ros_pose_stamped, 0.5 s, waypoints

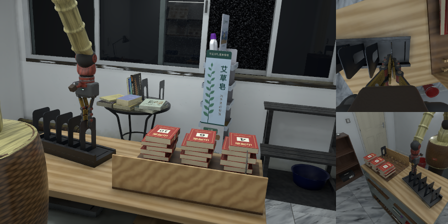R 608 -61 160, 1 -1 -100, -29 -96 0, 1. Base. Camera -595 -602 588, 95 15 -27, 17 -98 5
pose: {position: {x: 0.6077, y: -0.0607, z: 0.1598}, orientation: {x: 0.989, y: -0.147, z: 0.004, w: 0.002}}
gripper: {position: 0.0014}
base: {forward: 0.0000, left: 0.0000, turn_left: 0.000}

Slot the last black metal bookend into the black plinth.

pose: {position: {x: 0.6076, y: -0.0606, z: 0.1593}, orientation: {x: 0.989, y: -0.147, z: 0.004, w: 0.002}}
gripper: {position: 0.0280}
base: {forward: 0.0001, left: -0.0006, turn_left: 0.000}
